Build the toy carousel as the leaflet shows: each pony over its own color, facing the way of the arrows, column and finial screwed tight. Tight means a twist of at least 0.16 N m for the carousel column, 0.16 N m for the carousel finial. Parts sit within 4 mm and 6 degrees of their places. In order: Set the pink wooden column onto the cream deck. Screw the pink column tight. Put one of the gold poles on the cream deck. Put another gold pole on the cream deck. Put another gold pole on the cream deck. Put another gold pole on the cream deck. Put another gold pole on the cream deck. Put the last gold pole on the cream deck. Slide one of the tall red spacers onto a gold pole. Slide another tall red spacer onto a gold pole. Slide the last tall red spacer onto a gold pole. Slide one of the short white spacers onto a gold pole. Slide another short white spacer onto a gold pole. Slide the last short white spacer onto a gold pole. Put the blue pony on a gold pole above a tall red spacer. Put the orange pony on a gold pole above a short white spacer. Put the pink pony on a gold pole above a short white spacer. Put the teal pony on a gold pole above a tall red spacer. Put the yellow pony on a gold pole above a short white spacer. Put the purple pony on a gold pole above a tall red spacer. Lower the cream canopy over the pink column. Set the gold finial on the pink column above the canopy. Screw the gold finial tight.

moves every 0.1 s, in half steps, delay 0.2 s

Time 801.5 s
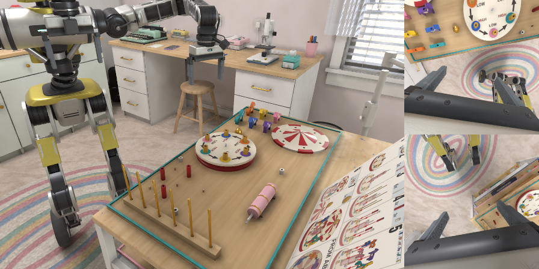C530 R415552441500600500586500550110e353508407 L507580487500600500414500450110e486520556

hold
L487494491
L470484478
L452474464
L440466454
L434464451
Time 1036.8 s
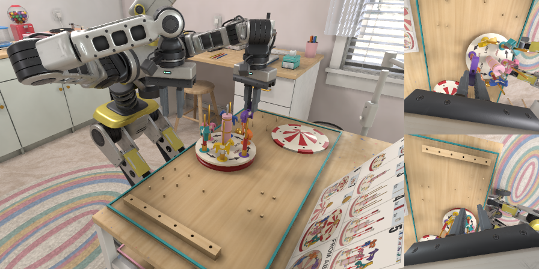C530 R485574404500600500402500520026e417537391 L539584433500600501426500567013e537540504

L500524500
L500532500
L500542500
L500548500
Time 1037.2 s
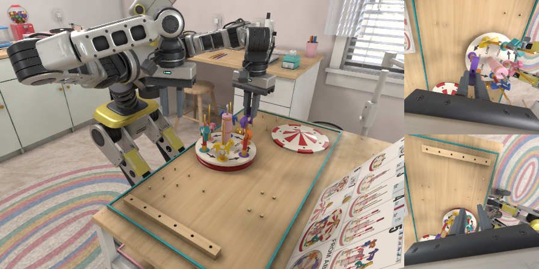C530 R485574404500600500402500520026e417537391 L539589433500600501426500567013e538542504

L500548500e507516503
L500538500
L500524500
L500516500
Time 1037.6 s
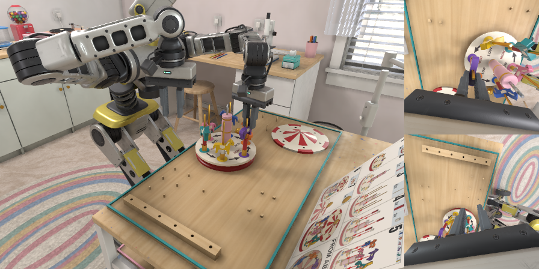C530 R485574404500600500402500520026e417537391 L539598433500600501426499567013e540547505

L500510500
hold
hold
L500500500
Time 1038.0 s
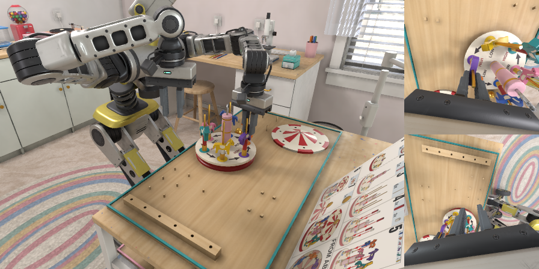C530 R485574404500600500402500520026e417537391 L539603433500600501426500567013e540548505

hold
L500500500500500498514
hold
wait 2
R504502499500502500540 L500496500
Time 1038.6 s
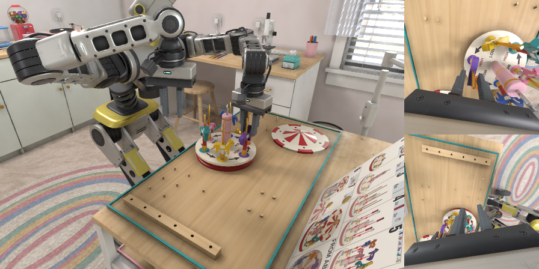C530 R485574404500600500402500520026e417537391 L539603433501600501426500567027e540548505

R527510499500504500540 L500468500
R553520500500508500540 L504438503
R575526500500510500514 L518422514
R589532501500512500500 L537424530
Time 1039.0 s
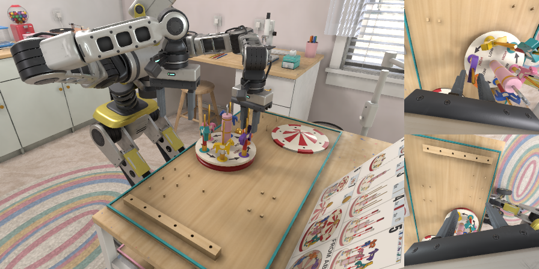C530 R489575404500600500403500523066e419536391 L539598433501600501426500567027e540547505

R594534500500514500500 L558454546500498502500e524474543
R594534500500514500500 L572490559500496502540
R595536506500514498500 L579518564500496500540
R593536512498514498500 L579530564500496500540
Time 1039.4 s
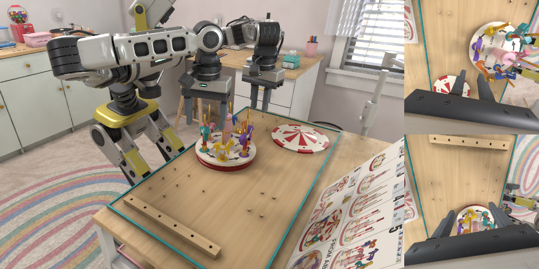C530 R508582404499600500405499532077e436535393 L549585441500600500425500566027e542540510

R592536520498514498500 L579534564500496500540
R590534528500514500500 L579534564500496500540e530514557
R587534535500514500500 L579534564500496500540
R583534543498514498500 L577532564500496500540
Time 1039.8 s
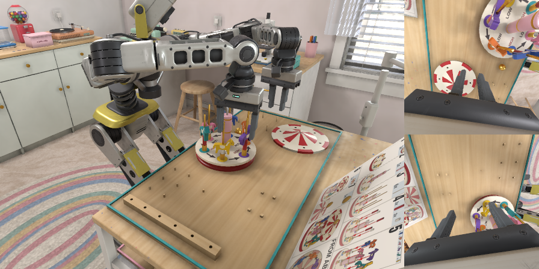C530 R528590407499600500409499542077e455537398 L566592455500600500423500564027e551544524

R583534547498514498500 L577534564500496500515
R580536548500514498500 L579534564
R576544547500512500500 L579534564500496500500e512516531
R567554542500512500500 L580532562e507512528
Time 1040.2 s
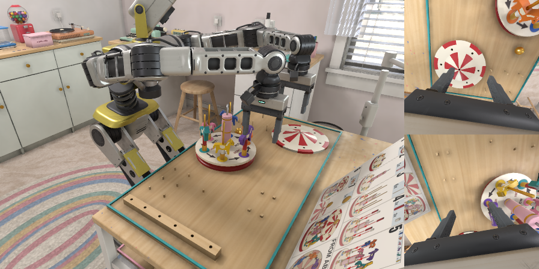C530 R547598417499600500414499551077e473542410 L583599469500600500421500562076e556548535

R549564530498508498500 L580532562500496498500
R531568518498504498500 L576534562
R515556507 L567540556500496500500
R507538503500502500500 L556544546
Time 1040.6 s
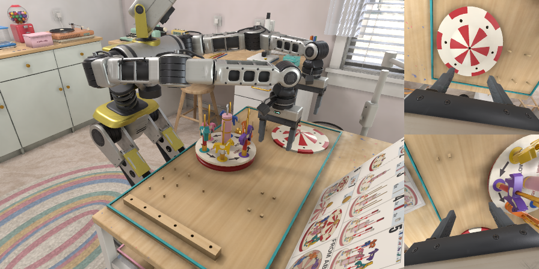C530 R559610425499600500418499557077e487551424 L601606483500600500420500560076e558552541

R502520500 L533542527
L512534511
L504518501
hold
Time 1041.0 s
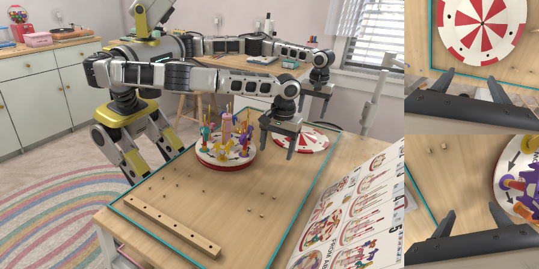C530 R561617426499600500419499558077e489557428 L610615491499600500419500559076e559558541

hold
hold
hold
R500516500500498498500 L500518500500498500500
R500534500 L500536502
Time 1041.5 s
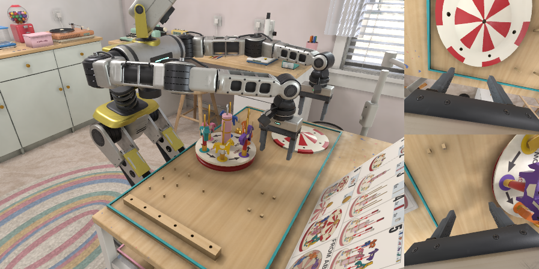C530 R561617426499600500419499558077e489557427 L611617491500600500419500558076e559559541

R500542500 L500544500
R502536500 L500538500
R500530500 L500530500
R500524500 L498524498
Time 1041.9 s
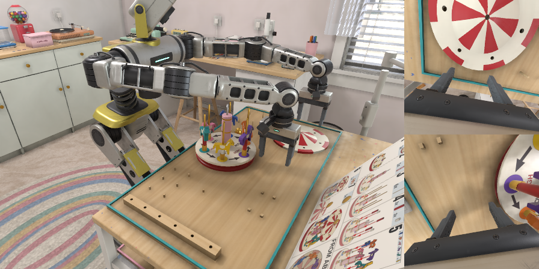C530 R561624426500600500418500558077e489560427 L611624491500600500418500558076e559562541

R500514500 L490514488
L480504476e499496494
L468500463e500490488
L460500454
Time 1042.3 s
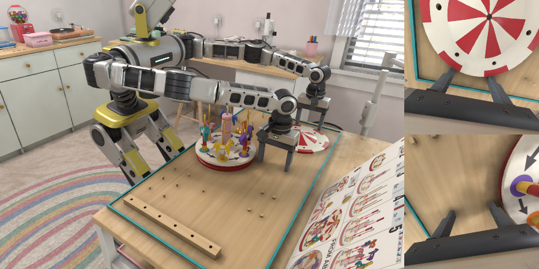C530 R561628426500600500418500558077e489563427 L609628490500600500418500558076e558565541

L457500451
L457498451500498500500
L456500453
L458500453500500500500
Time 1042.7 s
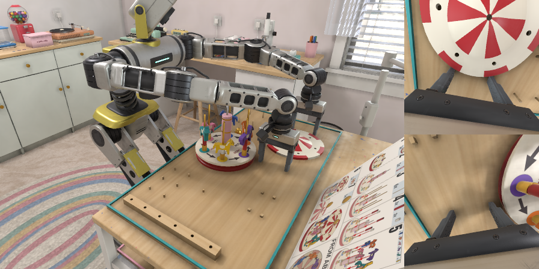C530 R561628426500600500418500558077e489563427 L601628480500600500418500558076e558564538

L465502461
L475500471
L487500485
hold
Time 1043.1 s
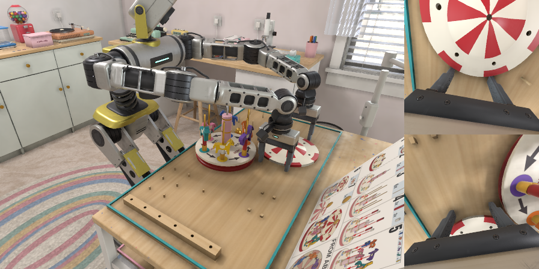C530 R561628426500600500418500558077e489563427 L593628471501600500418500557076e557564533

hold
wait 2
R507502507 L498500498
R512502512 L497500495500502502500
L499500496
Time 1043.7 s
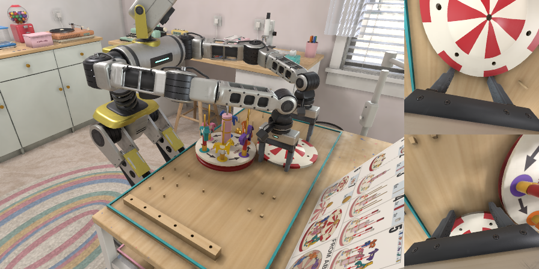C530 R561628426500600500418500558077e489563427 L592628470500600500418500557076e557564532

R505496507 L497498495
R503480507 L497480495
R503460507 L497460495
R503442505 L497440493e498462500
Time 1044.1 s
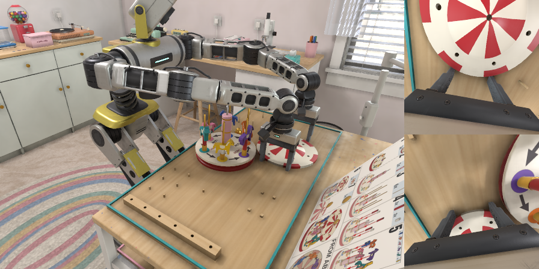C530 R562628427499600500418500558077e491564430 L592628469500600501418500557076e556564531

R503432507502502498500 L497430493e498462498
R503420507 L499420494498504500500e498464498
R502414509502502498500 L499416494e495458495
R502414509 L499414494498504502500
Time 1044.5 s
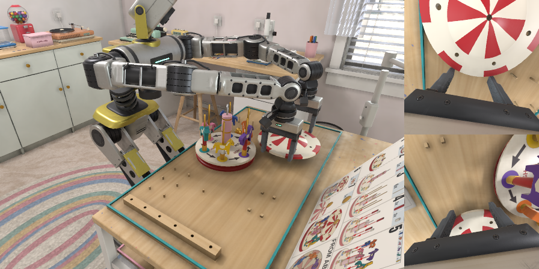C530 R562617427499600499419500558077e490558429 L592617469500600501418500558076e556558531

R503414507502502498500 L499412494498504502500
R502414509500502498500 L499412494498504502500
R498414508500502498500 L495414493
R485418505502502498500 L481418492500504502500
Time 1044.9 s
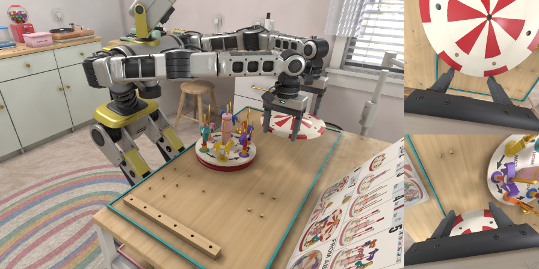C530 R562599427500600500420500560077e490549432 L593599469500600500419500559076e555549530

R467428504502504498500 L463428489500504502500
R449452500 L445450487498504500500
R438474502502502498500e436456422 L433474487498504500500e503476527
R428488502502504500500e429462427 L425488487498504502500
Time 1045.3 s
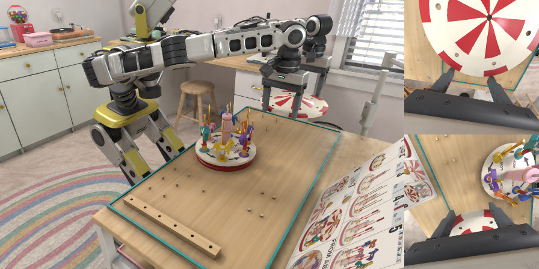C530 R558582427500600499421500562077e487540430 L590582468500600501421499561076e552542528

R420494503 L417494486497506504500
R416496500502502498500 L413496485
R414498500504502499500 L411496487498504502500
R414498502504504499500 L411496487498504502500
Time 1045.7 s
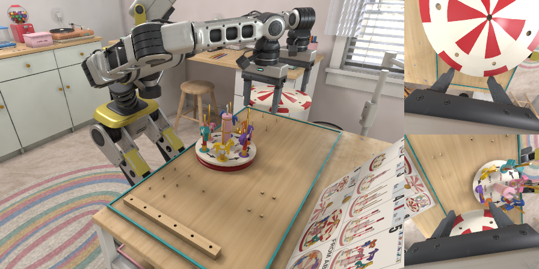C530 R542579426500600498423501563077e472532414 L575579467500600501422500563076e553539534

R414496500 L411498487500506502500
R416496500502502500500 L411498485e493488495
R416498500502502500500 L413496485498504502500e492484490
R431498501502502498500 L425496487e492488490
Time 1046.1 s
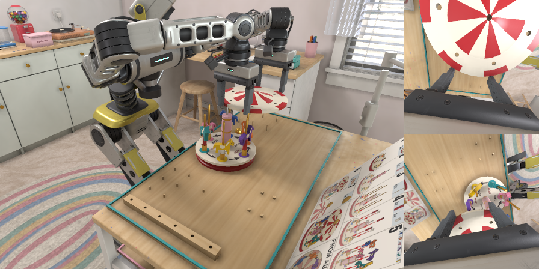C530 R523579425500600499424501565077e455529402 L557579465501600501424500565076e553537535

R453496501 L447498490497504504500e494492491
R475498503 L467498492e497496493
R489498506 L481498494
R495498505
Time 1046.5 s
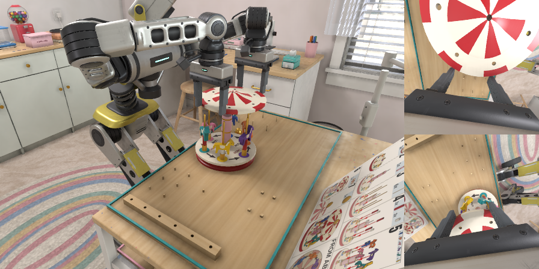C530 R508579424500600499425501566077e442529397 L543579463501600501425500566076e551535533

L493500495
hold
hold
hold
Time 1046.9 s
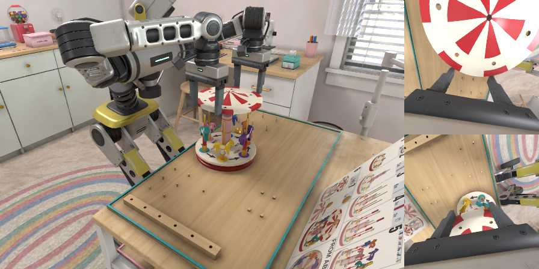C530 R506578423500600499426500567077e440529396 L541579463500600501425500566076e551535533

R503512505 L493510497
R501524506 L493524497
R501532504502500498500 L493532495
R503534505 L495536495
R503534505 L495532495
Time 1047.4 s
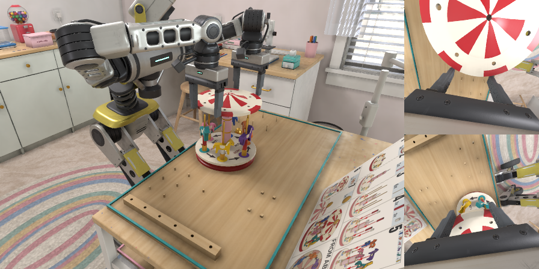C530 R506581424499600499425500567077e440530396 L541581463500600501425500566076e552536533

R503528505 L495528495
R503524505 L495524495
R503522505 L495520495
R503512505 L495512495
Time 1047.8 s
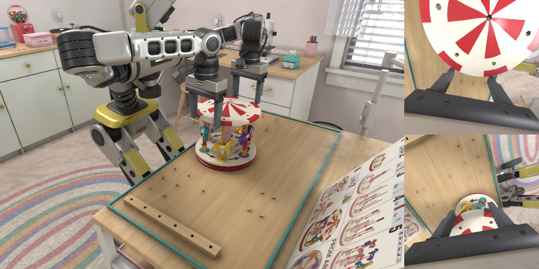C530 R506588423499600499426500567077e440533394 L540588463500600501425499566076e553539533

hold
hold
R498500498 L502500502
R491500492 L506500509
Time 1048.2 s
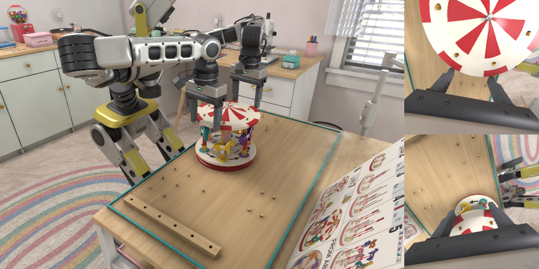C530 R506591424499600499426500567077e440534394 L540591463500600501425500566076e554541533

R486500487 L511500514
R488500488 L512500512
R493500493 L509500508
hold
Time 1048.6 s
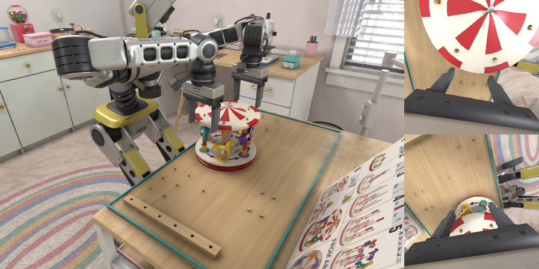C530 R504591422500600500425500567077e438535393 L542591465499600500425500567076e554541535

hold
hold
R485484485 L493520513497502504468e505506517
R466468467 L489542526493504507500e514520543
R452454456 L484560540488504512500e519536561
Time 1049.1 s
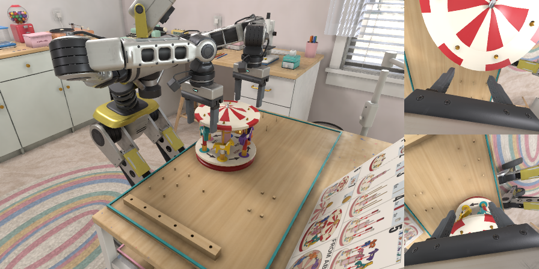C530 R503591421500600500425500567077e437535393 L543591465499600500426500567076e555541536

R446448451 L483570544485506513500
R446448451 L485572538488506512500
R450452454 L488568528492504509500
R462466464 L493552515
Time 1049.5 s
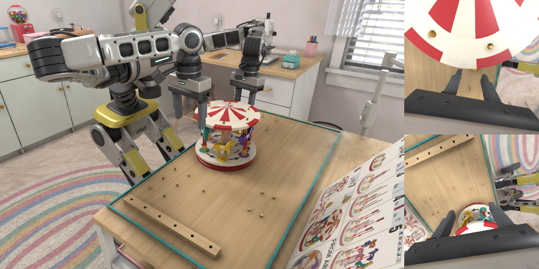C530 R494582412501600500425500567077e425536391 L540603473492599492428500569044e558548548

R478478477 L499534506498500502500
R490490488 L500516502
hold
R500500500 L500500500
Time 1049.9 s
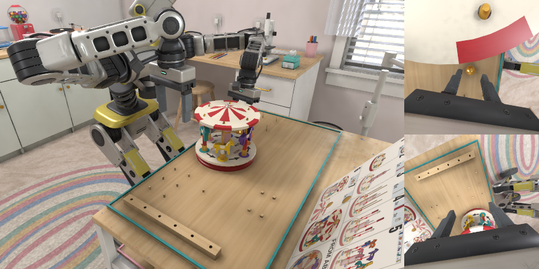C530 R486574404501600500425500567077e417537391 L538615477488598488429500571044e559556554

hold
hold
L502518500
L502536500
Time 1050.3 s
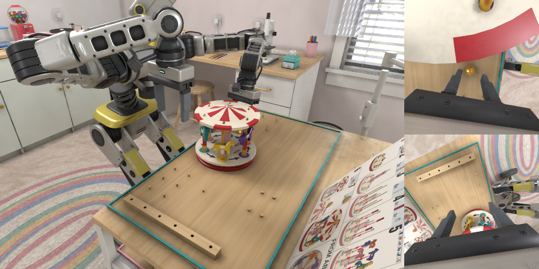C530 R485574404500600500425500567077e416537391 L538616477488598487429500571044e559556554

L502546500
L500546498
L500538500e500510492
L500524500
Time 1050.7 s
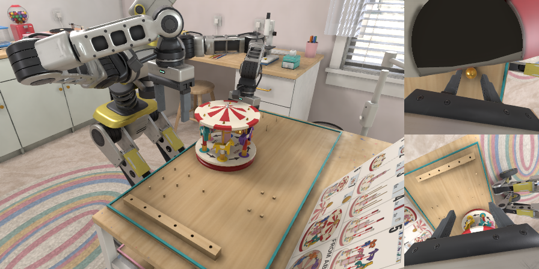C530 R485574404500600500425500567077e416537391 L538623477488598488429500571044e559559554

L500510500500500500500
hold
hold
L500500500500500500475
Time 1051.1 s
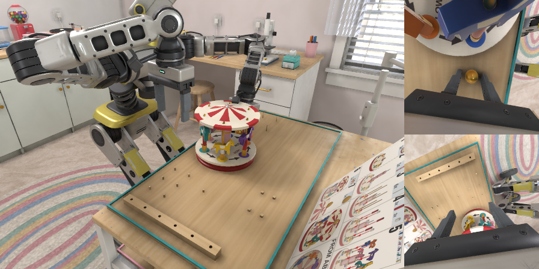C530 R485574404500600500425500567077e416537391 L538628477488598488429500571044e560561553

hold
hold
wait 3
L500472500
L500442500
